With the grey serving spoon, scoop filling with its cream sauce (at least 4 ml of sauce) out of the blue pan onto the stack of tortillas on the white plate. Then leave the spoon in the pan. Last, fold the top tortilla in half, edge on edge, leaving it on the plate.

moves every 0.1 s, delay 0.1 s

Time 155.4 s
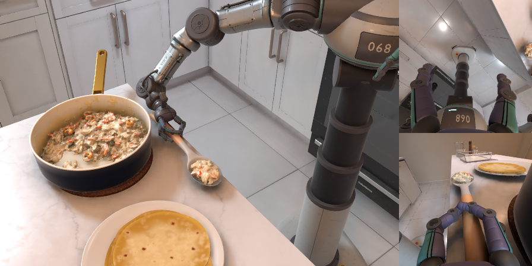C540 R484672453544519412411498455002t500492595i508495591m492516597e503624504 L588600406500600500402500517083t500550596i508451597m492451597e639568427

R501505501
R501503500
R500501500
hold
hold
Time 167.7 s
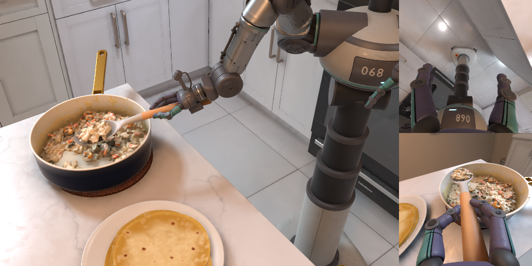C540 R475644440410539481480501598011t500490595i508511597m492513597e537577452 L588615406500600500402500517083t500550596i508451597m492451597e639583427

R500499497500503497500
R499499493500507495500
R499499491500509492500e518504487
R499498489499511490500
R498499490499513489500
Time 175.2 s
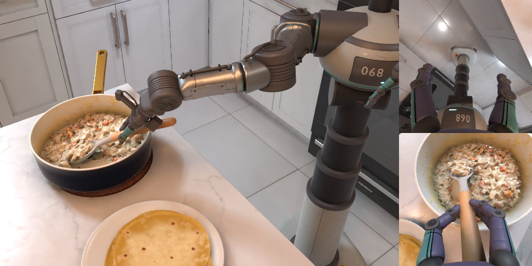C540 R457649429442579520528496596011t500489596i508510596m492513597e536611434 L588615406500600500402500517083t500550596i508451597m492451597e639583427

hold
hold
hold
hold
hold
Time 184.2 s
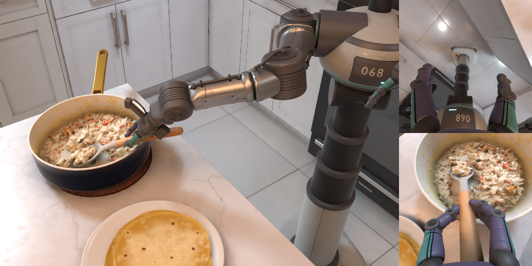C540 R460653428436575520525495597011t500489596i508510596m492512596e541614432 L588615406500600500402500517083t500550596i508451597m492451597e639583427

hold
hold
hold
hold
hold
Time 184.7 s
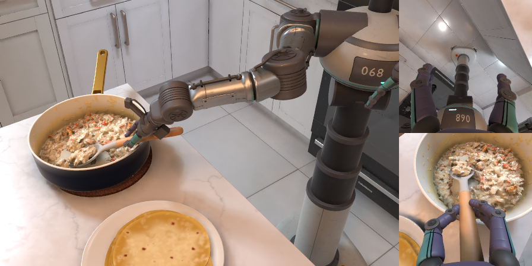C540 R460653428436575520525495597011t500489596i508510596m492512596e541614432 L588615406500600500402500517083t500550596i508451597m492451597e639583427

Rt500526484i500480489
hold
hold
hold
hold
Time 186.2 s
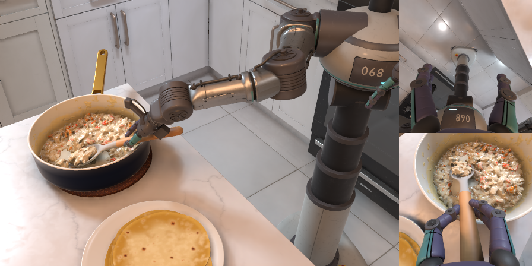C540 R460653428436575520525495597011t500489596i508510596m492512596e541614432 L588615406500600500402500517083t500550596i508451597m492451597e639583427

hold
hold
hold
hold
hold
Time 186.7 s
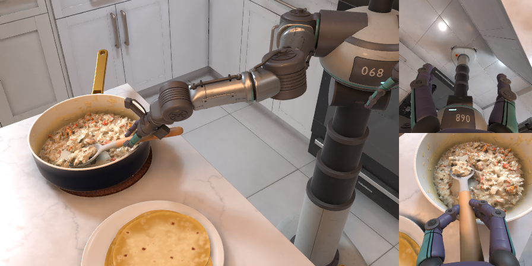C540 R460653428436575520525495597011t500489596i508510596m492512596e541614432 L588615406500600500402500517083t500550596i508451597m492451597e639583427

hold
hold
hold
hold
hold
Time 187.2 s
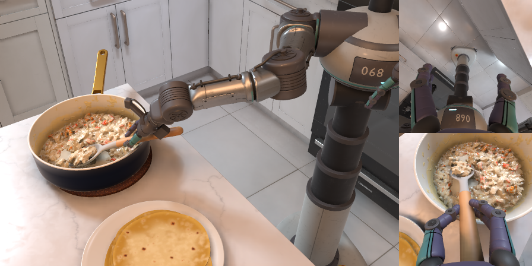C540 R460653428436575520525495597011t500489596i508510596m492512596e541614432 L588615406500600500402500517083t500550596i508451597m492451597e639583427

hold
hold
hold
hold
hold
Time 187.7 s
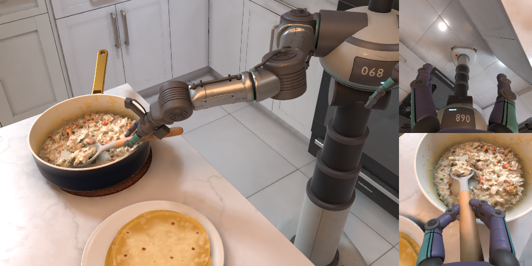C540 R460653428436575520525495597011t500489596i508510596m492512596e541614432 L588615406500600500402500517083t500550596i508451597m492451597e639583427

hold
hold
hold
hold
hold
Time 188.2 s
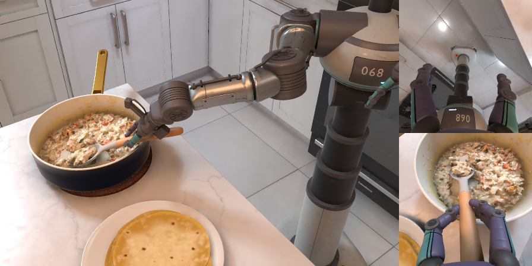C540 R460653428436575520525495597011t500489596i508510596m492512596e541614432 L588615406500600500402500517083t500550596i508451597m492451597e639583427

hold
hold
hold
hold
hold
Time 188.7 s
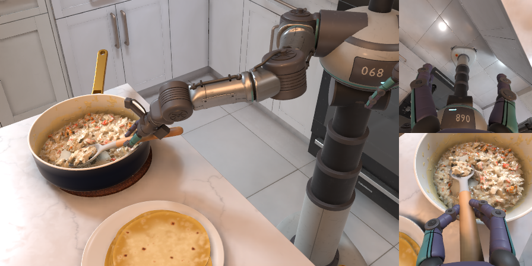C540 R460653428436575520525495597011t500489596i508510596m492512596e541614432 L588615406500600500402500517083t500550596i508451597m492451597e639583427

Rt500526483i500480490m500477486
hold
hold
hold
hold
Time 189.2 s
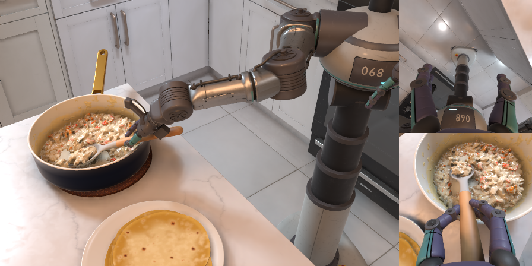C540 R460653428436575520525495597011t500489596i508510596m492513596e541614432 L588615406500600500402500517083t500550596i508451597m492451597e639583427

hold
hold
hold
hold
hold
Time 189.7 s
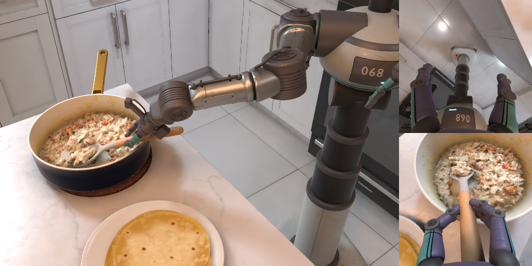C540 R460653428436575520525495597011t500489596i508510596m492513596e541614432 L588615406500600500402500517083t500550596i508451597m492451597e639583427

hold
hold
hold
hold
hold
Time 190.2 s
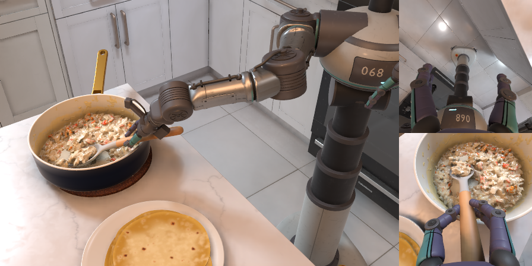C540 R460653428436575520525495597011t500489596i508510596m492513596e541614432 L588615406500600500402500517083t500550596i508451597m492451597e639583427

hold
hold
hold
hold
hold
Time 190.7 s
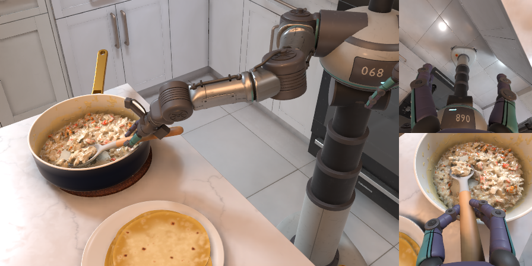C540 R460653428436575520525495597011t500489596i508510596m492513596e541614432 L588615406500600500402500517083t500550596i508451597m492451597e639583427

hold
hold
hold
hold
hold
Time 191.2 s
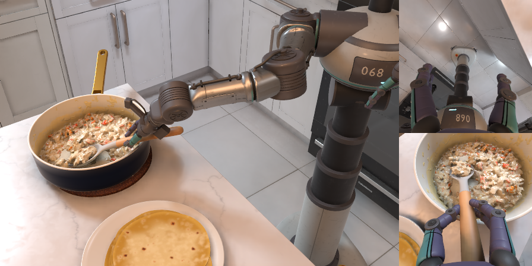C540 R460653428436575520525495597011t500489596i508510596m492513596e541614432 L588615406500600500402500517083t500550596i508451597m492451597e639583427

hold
hold
hold
hold
hold
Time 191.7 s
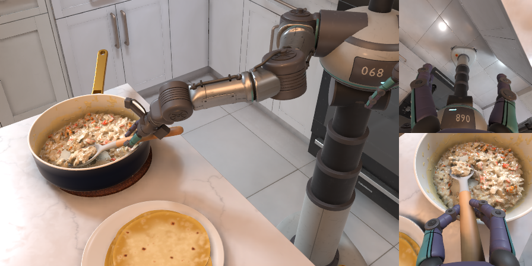C540 R460653428436575520525495597011t500489596i508510596m492513596e541614432 L588615406500600500402500517083t500550596i508451597m492451597e639583427

hold
hold
R502500500500500503500
R505500499501500506500
R508499499502500510500
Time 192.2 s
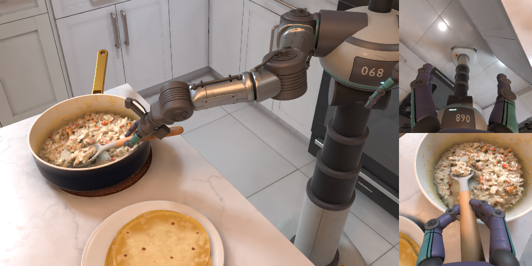C540 R460653428435573520525496597011t500489596i508510596m492513596e542614432 L588615406500600500402500517083t500550596i508451597m492451597e639583427

R511499499502499513500
R512500500502498515500
R512500502502498515500
R512499504502495515500e526517499
R512498506501492513500
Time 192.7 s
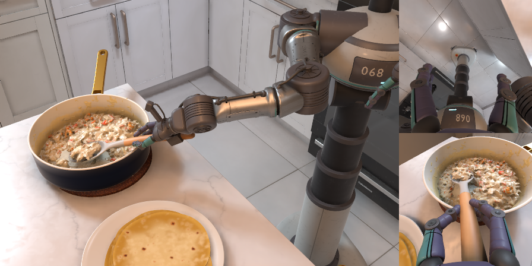C540 R465653428419555521524498597011t500490595i508510597m492513596e554621430 L588615406500600500402500517083t500550596i508451597m492451597e639583427

R510497509500490511500
R507495514500490509500
R508494516501490509500e484434508
R512494512501488509500e479444513
R512496507500487507500
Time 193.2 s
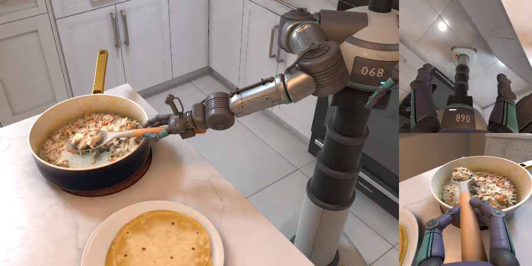C540 R470651434407537506507500600011t500490595i508510597m492513596e558606431 L588615406500600500402500517083t500550596i508451597m492451597e639583427

R508497505500490505500
R504498503500495503500
R501499501499498501500
R500499500
hold
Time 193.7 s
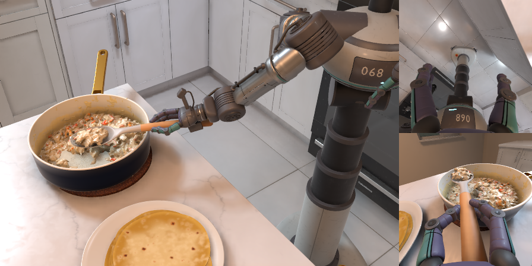C540 R474650435405530492492500600011t500490595i508510597m492513596e553597434 L588615406500600500402500517083t500550596i508451597m492451597e639583427

hold
hold
hold
Rt500525484i500479488m500476486
hold
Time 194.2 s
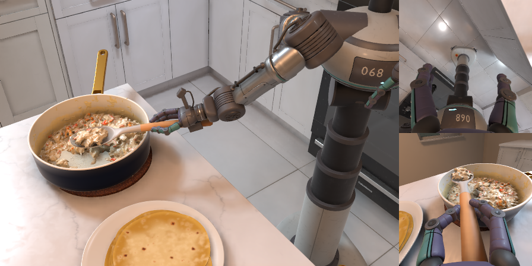C540 R474650435405530492492501600011t500490595i508510597m492513596e553597434 L588615406500600500402500517083t500550596i508451597m492451597e639583427

hold
hold
R500499501500500501500
hold
hold
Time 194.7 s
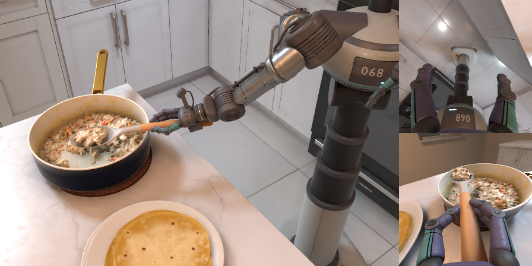C540 R474650436405530492492501600011t500490595i508510597m492513596e553597434 L588615406500600500402500517083t500550596i508451597m492451597e639583427

hold
hold
hold
hold
hold
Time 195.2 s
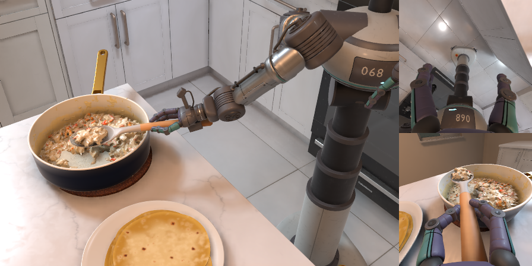C540 R474650436405529492492501600011t500490595i508510597m492513596e553597434 L588615406500600500402500517083t500550596i508451597m492451597e639583427

hold
hold
hold
hold
hold
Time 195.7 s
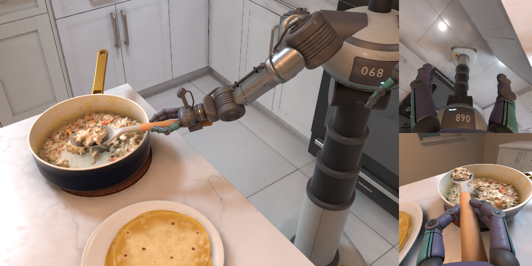C540 R474650436405529492492501600011t500490595i508510597m492513596e553597434 L588615406500600500402500517083t500550596i508451597m492451597e639583427

hold
hold
hold
hold
hold
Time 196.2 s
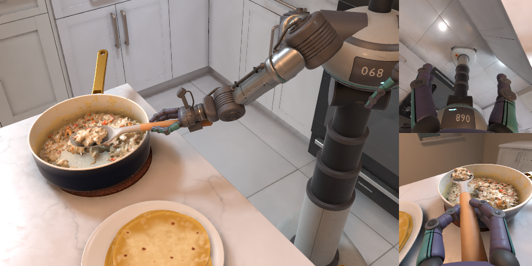C540 R474650436405529492492501600011t500490595i508510597m492513596e553597434 L588615406500600500402500517083t500550596i508451597m492451597e639583427

hold
hold
hold
hold
hold
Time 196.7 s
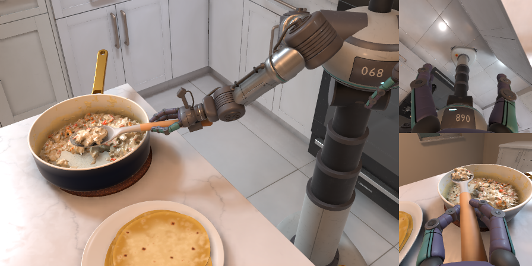C540 R474650436405529492492501600011t500490595i508510597m492513596e553597434 L588615406500600500402500517083t500550596i508451597m492451597e639583427

hold
hold
hold
hold
hold
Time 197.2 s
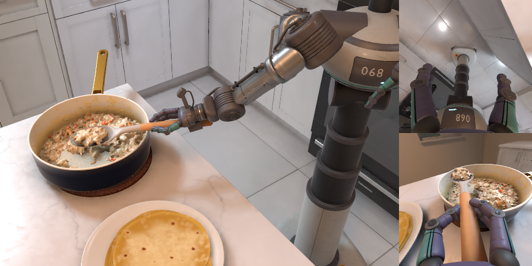C540 R474650436405529492492501600011t500490595i508510597m492513596e553597434 L588615406500600500402500517083t500550596i508451597m492451597e639583427

hold
hold
hold
hold
hold
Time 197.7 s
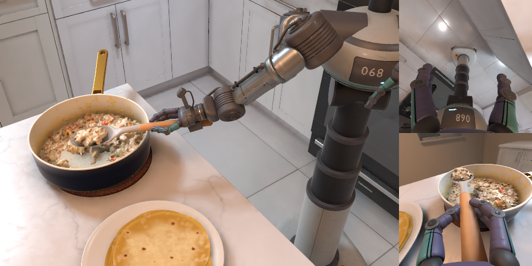C540 R474650436405529492492501600011t500490595i508510597m492513596e553597434 L588615406500600500402500517083t500550596i508451597m492451597e639583427

hold
hold
Rt500524485i500478487
hold
hold
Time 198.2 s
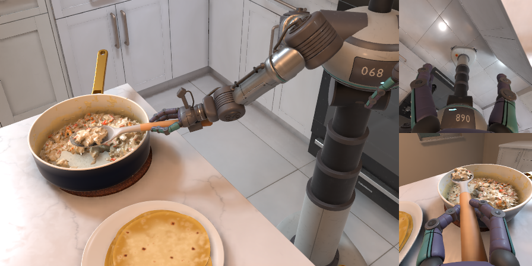C540 R474650436405529492492501600011t500490595i508510597m492513596e553597434 L588615406500600500402500517083t500550596i508451597m492451597e639583427

Re496495502
Re486488507
Re477481513
Re473480517
R500500500e471482519
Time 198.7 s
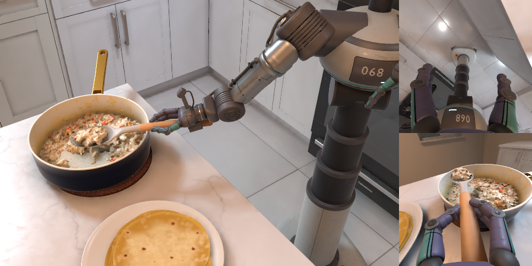C540 R474650436405529492492501600011t500489595i508510597m492513596e547592437 L588615406500600500402500517083t500550596i508451597m492451597e639583427

Re469485521
Re469488523
Re469492524
Re468496526
Re468500527
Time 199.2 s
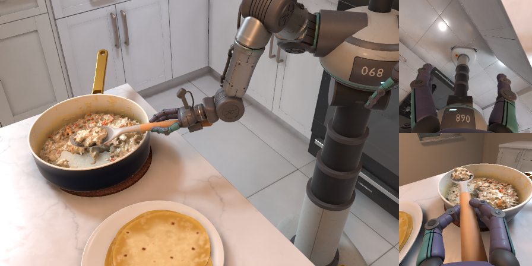C540 R474650436405529492492501600011t500489595i508510597m492513596e530585449 L588615406500600500402500517083t500550596i508451597m492451597e639583427

Re469504528
R501499501500499500500e479504521
R503499502499497501500e492501509
R505497503499494503500e498498504
R506496505498491504500e499497505
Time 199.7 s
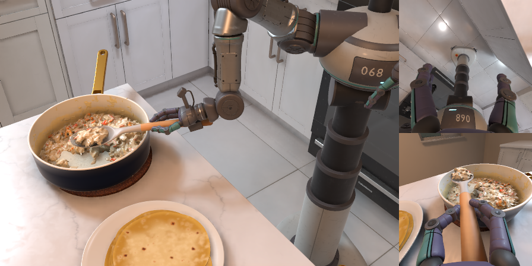C540 R474649436405529490490501599011t500489595i508510597m492513596e518585460 L588615406500600500402500517083t500550596i508451597m492451597e639583427

R507495506497488505500
R508495504497485505500
R509496500498483504500
R509497496498483502500
R508499491499483501500
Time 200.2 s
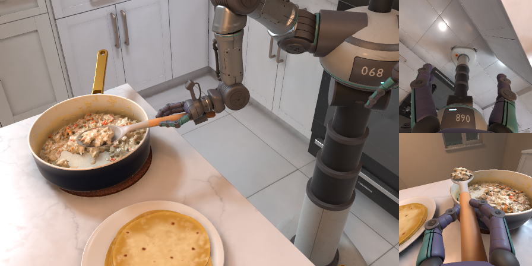C540 R478647437408520466466503594011t500489595i508510597m492513596e517584463 L588615406500600500402500517083t500550596i508451597m492451597e639583427

R507500486500482500500
R506501484501482500500
R506501484500482500500
R506501484500482499500
R506500484501482499500
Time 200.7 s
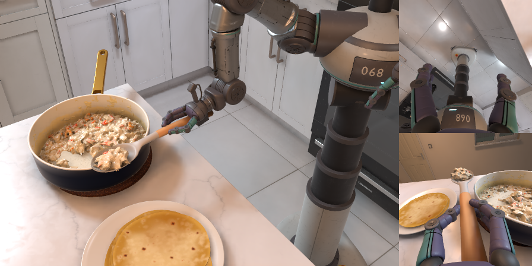C540 R483647429425520437436504577011t500489595i508510597m492513596e516584465 L588615406500600500402500517083t500550596i508451597m492451597e639583427

R506500484501482499500
R505500484502483499500
R503499485504485498500
R501498487507488497500
R498497489511491495500
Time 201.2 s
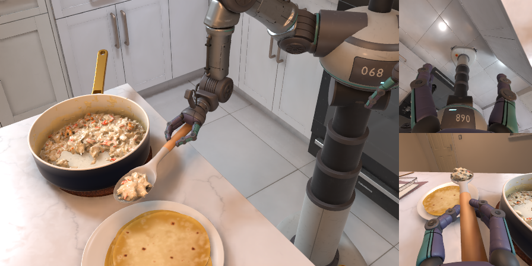C540 R486648420449525417415504553011t500489595i508510597m492513596e516583466 L588615406500600500402500517083t500550596i508451597m492451597e639583427

R496496490514493494500e512487500
R494494491515495494500
R494494490516495495500
R495492489517495496500
R495491489517495498500
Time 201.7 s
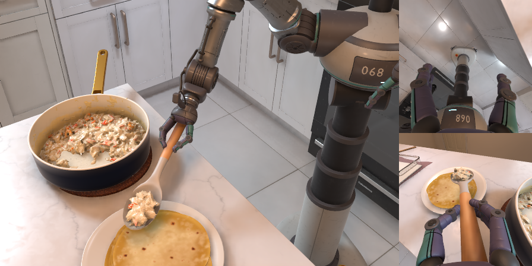C540 R484646414465551421409500541011t500489595i508510597m492513596e521577468 L588615406500600500402500517083t500550596i508451597m492451597e639583427

R496490488517495500500
R495488487517496502500
R494486486517496503500
R494486487518495503500
R496488489516495502500
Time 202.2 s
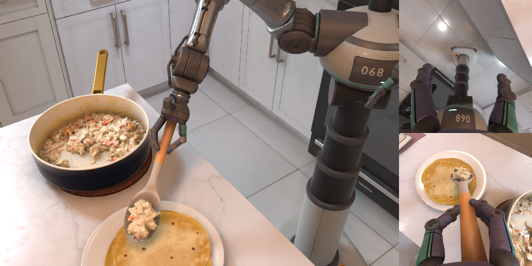C540 R481640407470573439406487531011t500489595i508510597m492513596e513581478 L588615406500600500402500517083t500550596i508451597m492451597e639583427

R498490490514496501500
R499493492510497501500
R499495495506498501500
R499497497503499500500
hold
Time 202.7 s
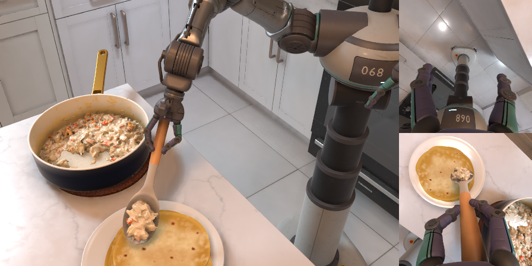C540 R479636403471584455405479521011t500489595i508510597m492513596e511586472 L588615406500600500402500517083t500550596i508451597m492451597e639583427

hold
hold
hold
hold
hold
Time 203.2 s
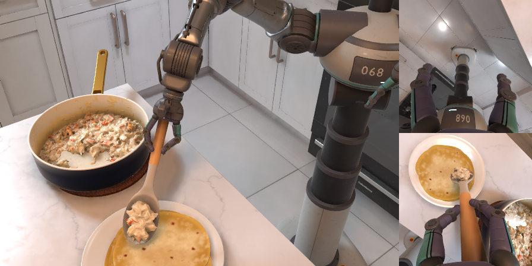C540 R479636402472585456404479521011t500489595i508510597m492513596e511586471 L588615406500600500402500517083t500550596i508451597m492451597e639583427

hold
hold
hold
hold
hold
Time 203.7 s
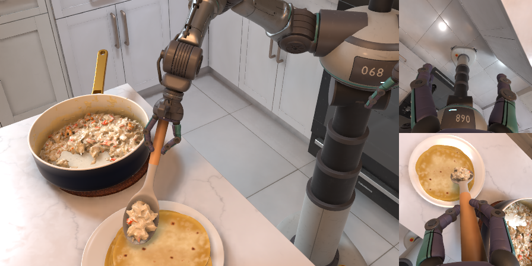C540 R479636402472585456404479521011t500489595i508510597m492513596e511586471 L588615406500600500402500517083t500550596i508451597m492451597e639583427

Rt500524486i500477486m500476487
hold
hold
hold
hold
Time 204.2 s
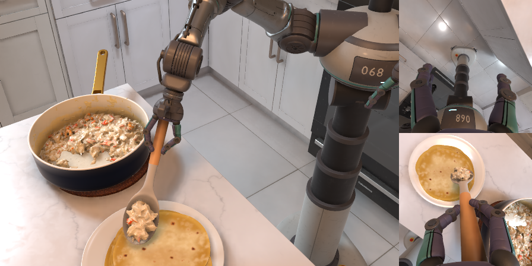C540 R479636402472585456404479521011t500489596i508510597m492513596e511586471 L588615406500600500402500517083t500550596i508451597m492451597e639583427

hold
hold
hold
hold
hold
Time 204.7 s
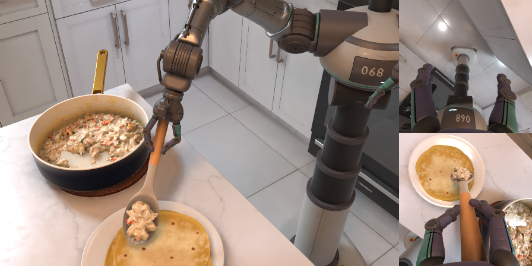C540 R479636402472585456404479521011t500489596i508510597m492513596e511586471 L588615406500600500402500517083t500550596i508451597m492451597e639583427

hold
hold
hold
hold
hold
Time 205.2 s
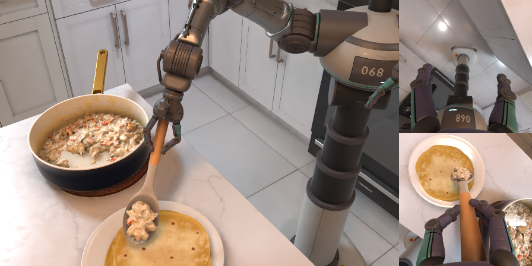C540 R479636402472585456404479521011t500489596i508510597m492513596e511586471 L588615406500600500402500517083t500550596i508451597m492451597e639583427

hold
hold
hold
hold
hold
